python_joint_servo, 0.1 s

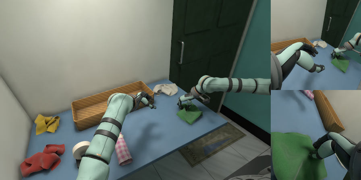R joints 60 41 -53 91 74 -64 28, 569 -78 794, 0 0 -100, 71 71 0, 12, tips 12 23 105, 18 48 106, 4 48 105. L joints 48 62 -30 103 110 -54 50, 540 147 951, -20 -74 -64, -97 26 1, 43, tips 12 -11 104, 18 -67 105, 3 -67 105. Torso joints 197. Base. Camera 98 397 1370, 77 -30 -56, -42 -91 -8
right.servo_j([1.054, 0.723, -0.932, 1.580, 1.288, -1.113, 0.493])
right.gripper.move(0.012)
right.move_thumb(0.012, 0.023, 0.105)
right.move_index(0.018, 0.048, 0.106)
right.move_middle(0.004, 0.048, 0.105)
left.servo_j([0.832, 1.076, -0.528, 1.797, 1.923, -0.947, 0.868])
left.gripper.move(0.043)
left.move_thumb(0.012, -0.011, 0.104)
left.move_index(0.018, -0.067, 0.105)
left.move_middle(0.003, -0.067, 0.105)
torso.move(0.197)
base.move(0.000, 0.000, 0.000)

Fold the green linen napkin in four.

right.servo_j([1.050, 0.720, -0.934, 1.575, 1.285, -1.109, 0.489])
right.gripper.move(0.000)
right.move_thumb(0.013, 0.030, 0.105)
right.move_index(0.018, 0.041, 0.105)
right.move_middle(0.004, 0.043, 0.105)
left.servo_j([0.834, 1.075, -0.528, 1.796, 1.924, -0.948, 0.869])
left.gripper.move(0.044)
left.move_middle(0.003, -0.068, 0.105)
